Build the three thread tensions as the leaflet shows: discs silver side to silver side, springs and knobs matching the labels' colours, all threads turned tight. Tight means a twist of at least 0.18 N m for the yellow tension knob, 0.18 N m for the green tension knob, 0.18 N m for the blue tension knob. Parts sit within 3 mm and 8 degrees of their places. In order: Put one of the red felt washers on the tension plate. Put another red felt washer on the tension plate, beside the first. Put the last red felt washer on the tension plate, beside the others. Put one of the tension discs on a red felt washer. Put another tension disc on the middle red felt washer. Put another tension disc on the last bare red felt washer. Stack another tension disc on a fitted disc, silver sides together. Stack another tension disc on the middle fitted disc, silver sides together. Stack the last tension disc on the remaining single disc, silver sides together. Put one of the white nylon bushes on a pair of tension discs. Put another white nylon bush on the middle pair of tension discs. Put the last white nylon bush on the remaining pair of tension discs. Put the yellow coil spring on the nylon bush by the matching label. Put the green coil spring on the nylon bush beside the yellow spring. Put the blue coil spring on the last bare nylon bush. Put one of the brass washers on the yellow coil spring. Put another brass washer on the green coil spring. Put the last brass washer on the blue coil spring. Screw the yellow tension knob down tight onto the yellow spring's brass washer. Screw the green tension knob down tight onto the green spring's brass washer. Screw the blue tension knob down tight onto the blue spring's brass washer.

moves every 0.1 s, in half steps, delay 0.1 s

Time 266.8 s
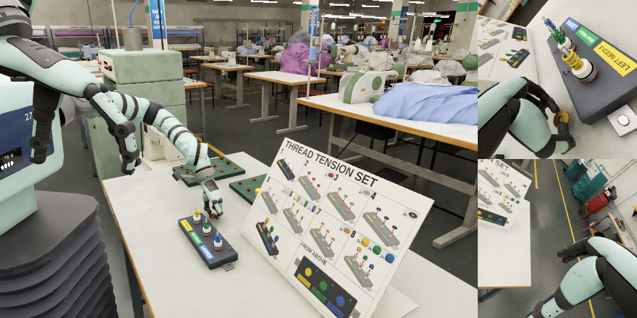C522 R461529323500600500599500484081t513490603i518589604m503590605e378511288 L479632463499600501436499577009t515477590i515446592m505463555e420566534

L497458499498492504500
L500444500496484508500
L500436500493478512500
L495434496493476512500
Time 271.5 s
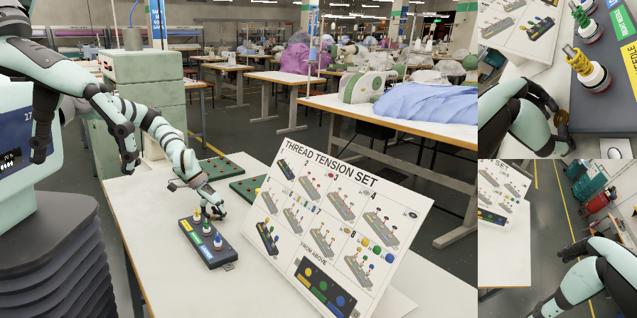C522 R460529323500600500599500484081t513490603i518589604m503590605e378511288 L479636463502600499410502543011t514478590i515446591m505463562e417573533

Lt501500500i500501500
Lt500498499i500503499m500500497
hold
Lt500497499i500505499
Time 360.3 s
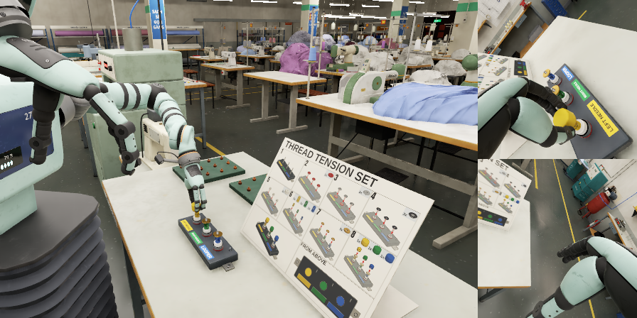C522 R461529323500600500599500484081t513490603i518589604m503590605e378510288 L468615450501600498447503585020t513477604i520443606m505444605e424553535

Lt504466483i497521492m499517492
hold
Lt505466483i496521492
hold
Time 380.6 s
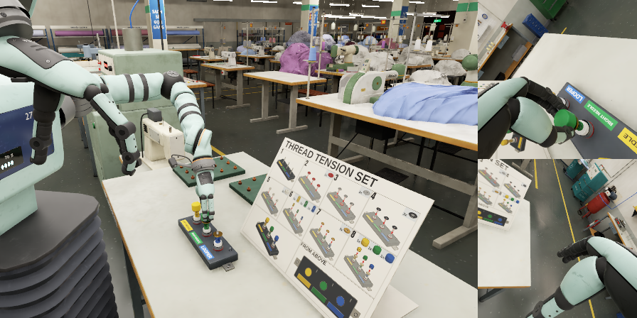C522 R460529322500600500599500484081t513490603i518589604m503590605e378511288 L477614435501600499481501598019t513477605i520445606m506446606e443544518

L497498502497600502500
L498498501498604501500
L497496499500604500500t503488496
L496496501500602500500e539510412
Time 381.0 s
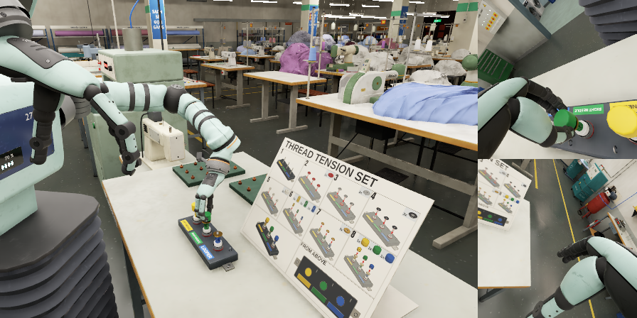C522 R461529323500600500599500484081t513490603i518589604m503590605e378511288 L477614435499600498554502584019t512477605i520445606m506446606e449552506

L497498502500604500500
L497496502502604499500
L497496502502602499500
L498496501502596499500
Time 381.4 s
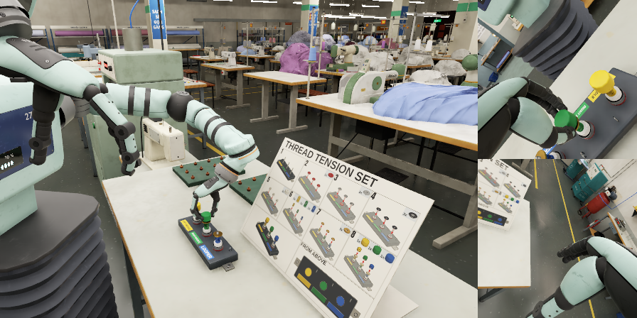C522 R461529322500600500599500484081t513490603i518589604m503590605e378510288 L476614434497600499598503521019t514478604i520446605m506447605e456553488

L499496503503560498500
L498496504503520498500
hold
Lt499487497m499504498
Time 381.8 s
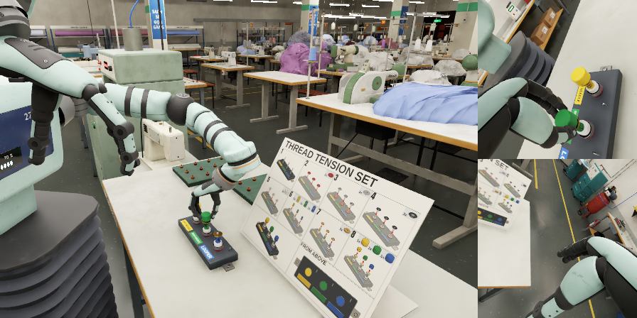C522 R460529322500600500599500484081t513490603i518589604m503590605e378510288 L476614434497600500599503485019t515478604i520446606m506447605e457552482

Lt499490498i499506498m500503499
L499496503500496500500t500497500i500502500m500501500
L499496503500486500500t501501500i500499500m501500500
L498496504500448500500t501502500i500499500m500499500e495498532
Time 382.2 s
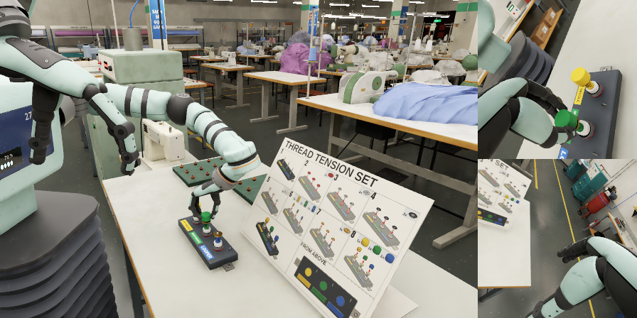C522 R460529323500600500599500484081t513490603i518589604m503590605e378510288 L476614434497600501599503487020t514479605i520445606m506446606e457552483

L498498504500410500500i500498499m500499499
L499498506500394500500t501502500i500498500m500498500
L499496506499390498500t500502500i500497500m500497500
L498496504497390499500m500498499e466496591
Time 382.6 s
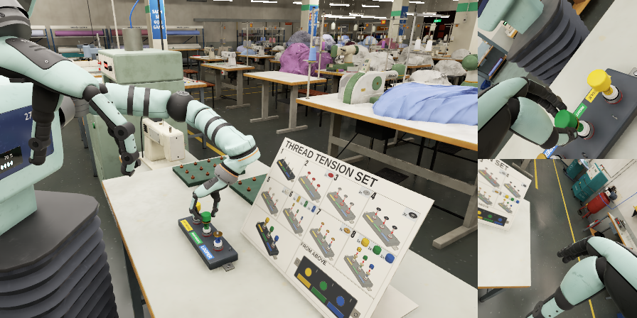C522 R461529323500600500599500484081t513490603i518589604m503590605e378510288 L477614435498600500586502551025t515481605i520443605m506443606e452553500

L497498502497390499500t500500499m500499499
L498498501499390498500t500499500i500499500m500498500
L498498501499394498500t499499500
L498496501497404499500e478456539
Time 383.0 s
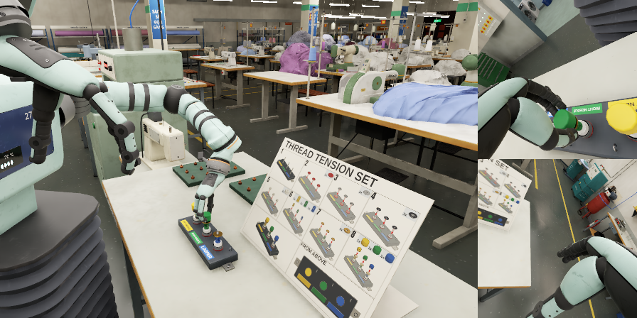C522 R460529323500600500599500484081t513490603i518589604m503590605e378510288 L477614435500600500521500598028t515481604i520441606m506441605e444548516

L497496502497418499500
L496496501497424499500t499500500e492474513
L493496497497424499500e487524516
L494498499497422499500e482560517
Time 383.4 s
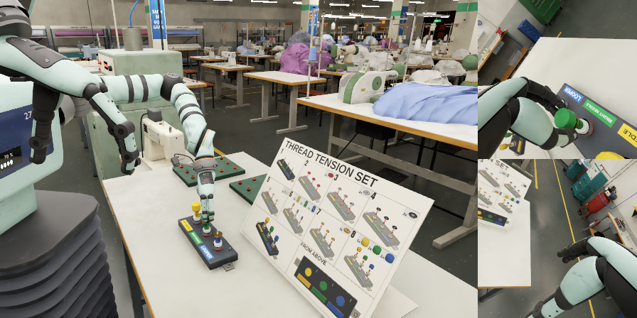C522 R460529323500600500599500484081t513490603i518589604m503590605e378511288 L477614435500600499459501591028t513481604i520440606m506441605e441544520

L498498501499414498500
L498496501501400497500
L499496498501392497500
L499496498501390497500
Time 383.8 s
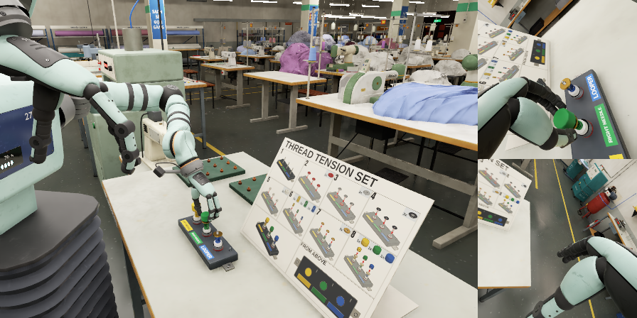C522 R460529323500600500599500484081t513490603i518589604m503590605e378510288 L476614435501600499410501543028t513481604i520440606m506441605e443556516

L499496498502390499500
L497496499502390499500e542518406
L497496499503414498500
L497496499504456499500
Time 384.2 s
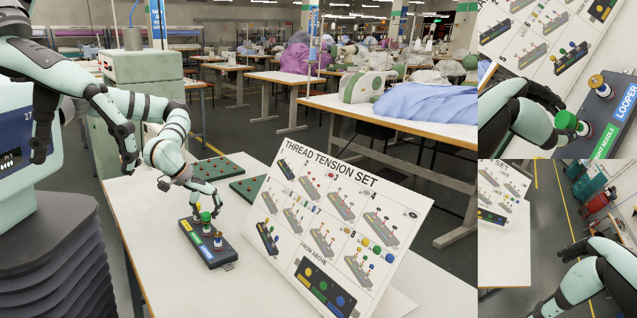C522 R461529323500600500599500484081t513490603i518589604m503590605e378510288 L477614435502600499407502465028t513481604i520440606m506441605e450561500

hold
hold
hold
hold
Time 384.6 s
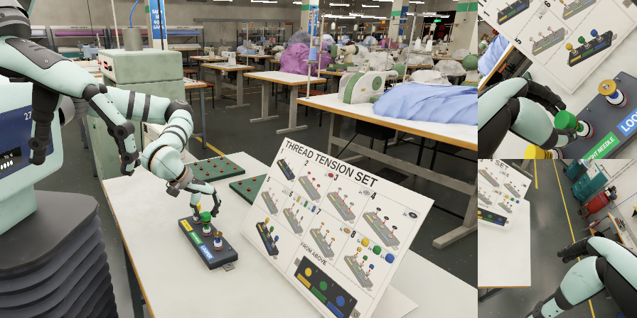C522 R460529323500600500599500484081t513490603i518589604m503590605e378510288 L477614435502600501411502454028t513481604i520440606m506441605e451560497

hold
hold
hold
L497498502
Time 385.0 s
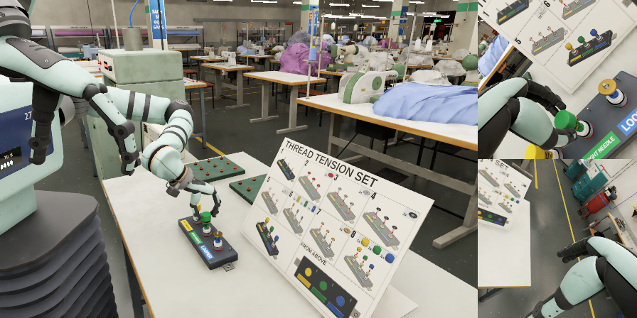C522 R460529323500600500599500484081t513490603i518589604m503590605e378510288 L476614435502600501411502454028t513481604i520440606m506441605e451560497

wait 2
L498498501500504500500t500498500i500503500m500503500
L497498499500510500500t500495500i500506500m500505500
L498496501499520498500
L498496501499536498500t499500500i500502500m500501500
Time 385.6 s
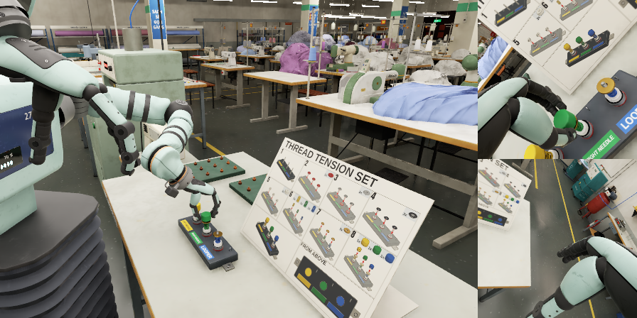C522 R461529323500600500599500484081t513490603i518589604m503590605e378510288 L476614435502600501409502459023t513478604i520443606m506443606e450561499

L497498502500564500500t501487497i499507498m499507497
L497498502500588500500t502475490i498513495m499513494
L497498502500600500500t503471487i498515494m499515493
L498496504498604501500t501475489i498513495m499513494
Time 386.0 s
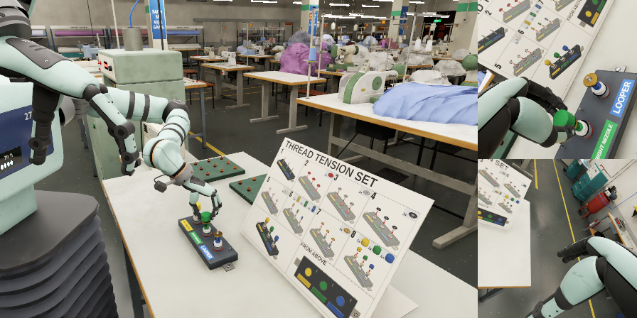C522 R460529323500600500599500484081t513490603i518589604m503590605e378510288 L476614434502600501401502511017t514475604i520446605m505445605e444560513

L499496503498604501500t501475490i498514495m499514494e474450557
L498496501497602499500t500477491i498513496m500514495
L497496502497596499500t500478492i499512496m501512495
L499496503498586501500t500481493i499510497m501511496e513442494
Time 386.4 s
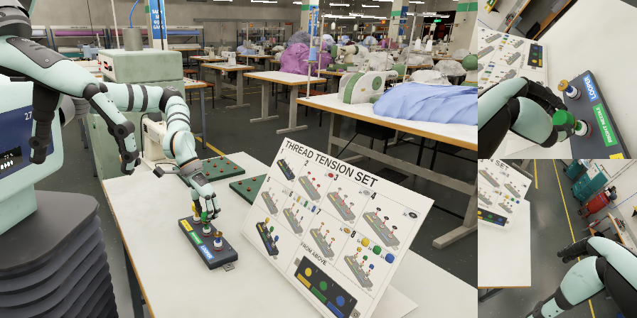C522 R460529323500600500599500484081t513490603i518589604m503590605e378510288 L476615435501600499437501578017t513475604i520446605m505445605e440549521

L501496502498582501500t501484495i499508498m500510497
L501496502498582501500t501487496i498506498m499508497e514512481
L500496500498586501500t500489497m499507498
L500496500498594501500t499490498i499505499m500506498
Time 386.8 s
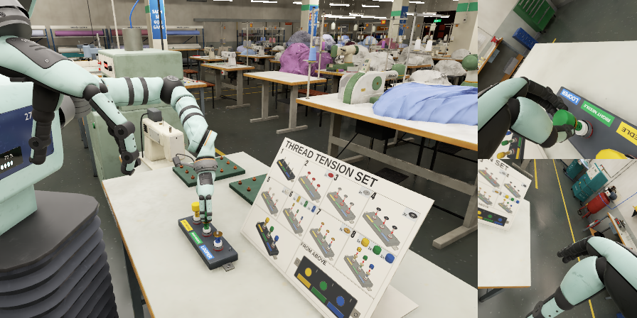C522 R460529323500600500599500484081t513490603i518589604m503590605e378511288 L476614435500600499496501600018t514476604i520446605m505445605e443548518

L500496500498600501500t499489497
L499496498499602503500t499486496i499507498m500508497
L498496497501604502500t499487496m500508497
L496496498500604500500t499488496i499506498m500507497e539500405
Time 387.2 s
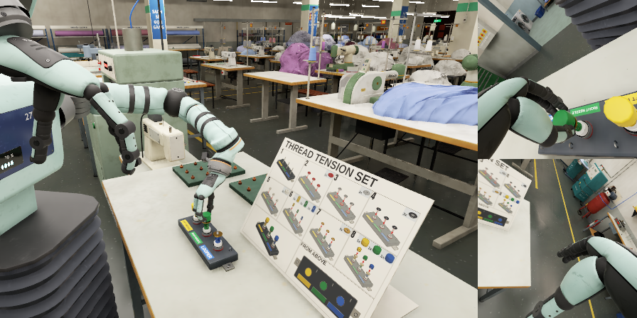C522 R461529323500600500599500484081t513490603i518589604m503590605e378511288 L476614435498600498565503576018t514476604i520446605m505445605e450554503

L496496498502604499500t498488497m500506498
L496496498502604499500
L496496498503594501500t499485496m500507498
L498496497503556501500
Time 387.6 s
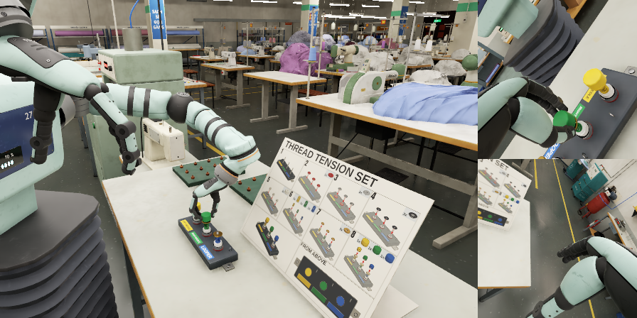C522 R461529323500600500599500484081t513490603i518589604m503590605e378510288 L476614435498600499600503508019t514477605i520447605m505445605e456553486

Lt499486496
L496496501t498487496m499506497
Lt497488497i499505499
L497496499500500500500t497489497m500505498
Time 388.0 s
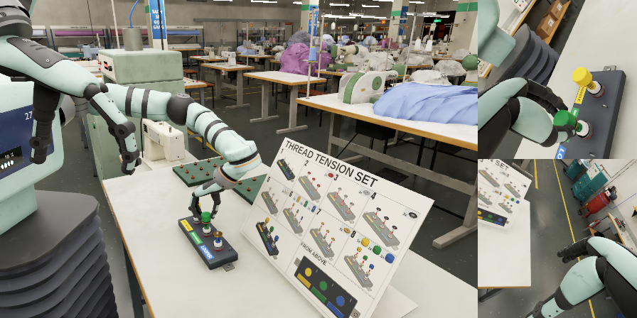C522 R461529323500600500599500484081t513490603i518589604m503590605e378510288 L477614435497600500600503493018t514477605i520446605m505445605e456553484

L497496499
hold
hold
L497496499502496499500t498491497i499504499m500504498
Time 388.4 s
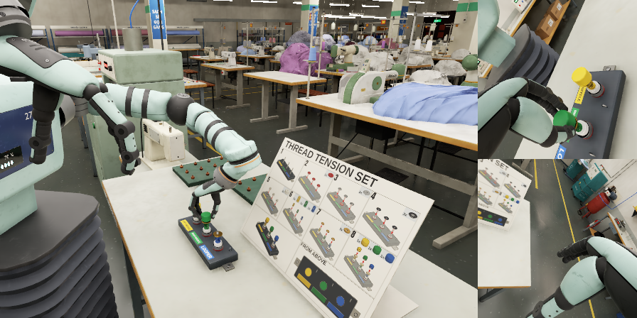C522 R460529323500600500599500484081t513490603i518589604m503590605e378510288 L477614435497600499600503493019t514477605i520446605m506445605e456553484

L496496498502486499500t499497499i500501499m500502499
L494496499500450500500t500501500i500499500m499500500
L494496499500414500500t500501500i500499500m500499500
L497496502501396502500t500501500i500498500m500498500
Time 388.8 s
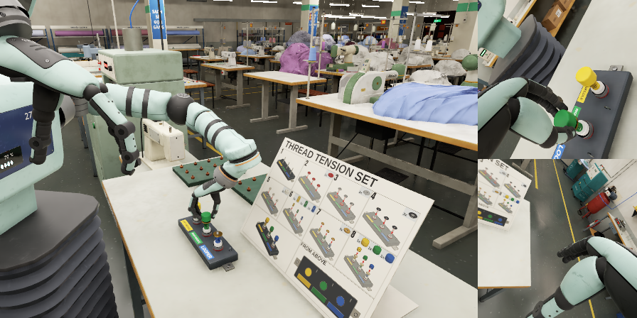C522 R461529323500600500599500484081t513490603i518589604m503590605e378510288 L476614434498600500598502519022t513479605i521445605m505444605e454554492

L498496504498392501500t501501500i500498500m500497500e471500588
L498498504497392499500t501502500i500497500m500496500
L498498504500392500500t502501500
L497496502500394500500t501500500i500497500
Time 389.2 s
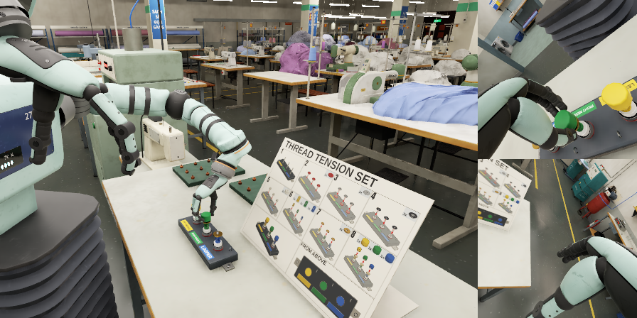C522 R460529323500600500599500484081t513490603i518589604m503590605e378510288 L476615435499600499554501584027t513481605i521442605m506441605e447553510

L498498501499396498500t499500500
L498498501497402499500
L496496501497412499500m500501500
L493496500498416501500i499500500
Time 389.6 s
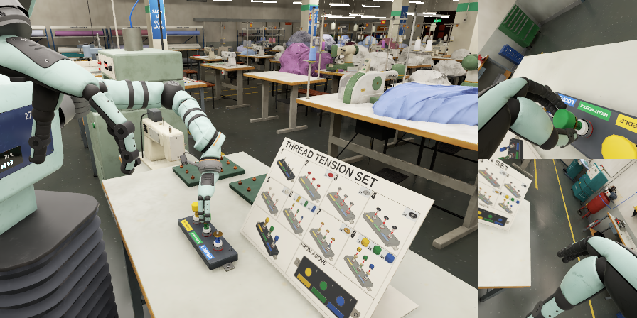C522 R460529323500600500599500484081t513490603i518589604m503590605e378510288 L477615435500600499481501598029t513482605i521440605m506440605e442545520

L494496499497416499500t500499500e483544514
L497498499499410498500
L501498502501402497500
L501496502501396497500
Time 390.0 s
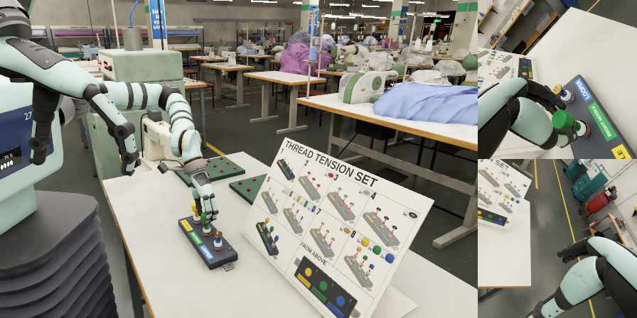C522 R460529323500600500599500484081t513490603i518589604m503590605e378510288 L476615435500600499425501566028t513481605i520440605m506441605e440555520

L500496500501392497500
L499496498502390499500
L499498498503392498500
L497496499503400498500e539510408
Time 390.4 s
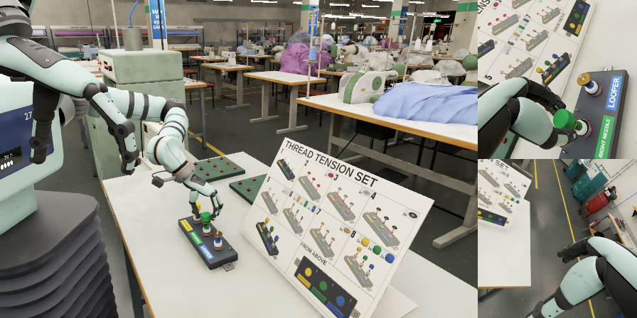C522 R461529323500600500599500484081t513490603i518589604m503590605e378510288 L476614435501600499401501490028t513481605i520440605m506441605e447565505

L498494501503440498500
L500496500504480499500
hold
L498496504502500499500
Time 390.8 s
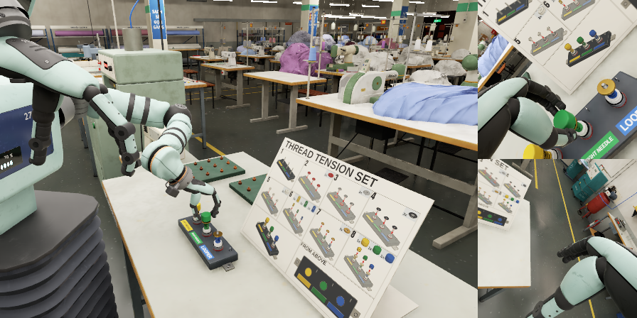C522 R461529322500600500599500484081t513490603i518589604m503590605e378510288 L476614434502600501411502454028t513481605i520440605m506441605e450564498

L498496504
hold
Lt500497500i500503500m500503500
L498498501500504500500t500495500i500505500m500505500
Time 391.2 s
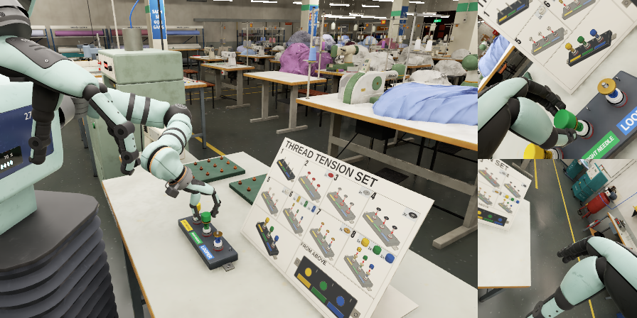C522 R460529323500600500599500484081t513490603i518589604m503590605e378510288 L476614435503600501411503454027t513480605i520441605m506441605e450563498

L498496501500510500500t500495500i500505500m500505500
L497496502500520500500t500493498i500503499m500503498
L497498502500536500500t501481494i499507498m499508496
L498498501500564500500t503472489i498513496m499513494
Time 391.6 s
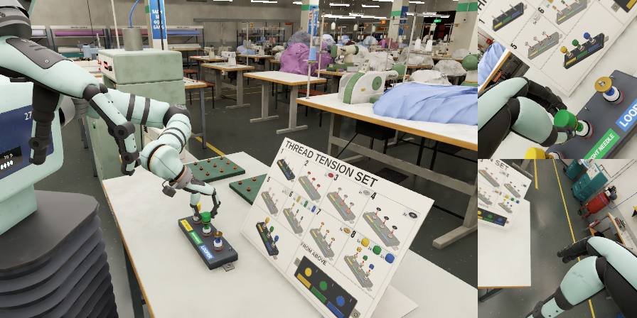C522 R461529323500600500599500484081t513490603i518589604m503590605e378510288 L476614435503600501405503470020t513476604i520444605m505444605e448565502

L498496501498588501500t502473488i498513495m499513494
L499496503498600501500t503471487i499515495m500514494e467464579
L498496501499604498500t503472488i499514495m500514494
L498496501499604498500t503473488
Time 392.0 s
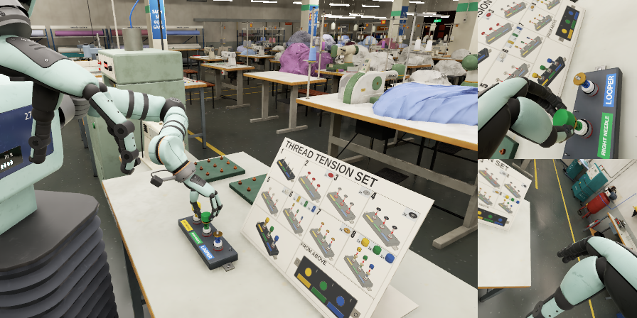C522 R460529323500600500599500484081t513490603i518589604m503590605e378510288 L476615435502600500408502539018t512475604i520445605m506444605e441559517

L497496499498604501500t503475490i498512496m499513495
L497496499498598501500t503478492i498510497m499511496
L498496501498592501500t504481493i498509497m500510496
L500496500498588501500t504483494i499508498m500509497
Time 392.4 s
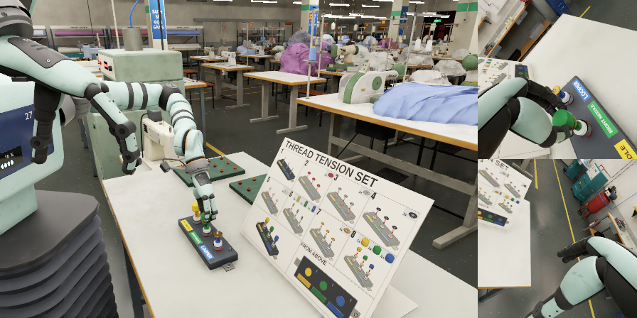C522 R461529323500600500599500484081t513490603i518589604m503590605e378510288 L476615435501600499460501592018t511475604i519444605m505444605e440548521

L500496500500588500500
L499496498499592498500t502483495m500508497
L497496499498598501500t501482494m500508497
L497496499498604501500
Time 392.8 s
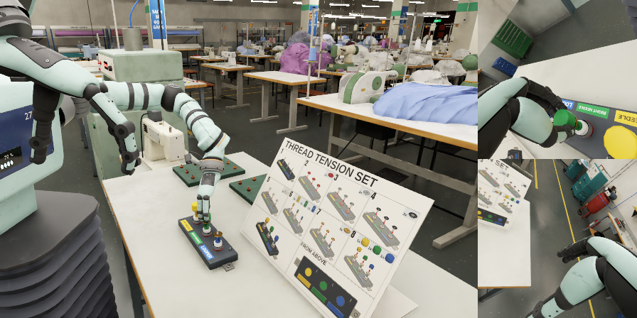C522 R461529323500600500599500484081t513490603i518589604m503590605e378510288 L477614435499600498528502596019t513476604i520444605m505445605e445552514

L496496498500606500500
L496496498502604499500
L496496498502604499500t502481493i499509497m500509496
L494496499502604499500e532490405
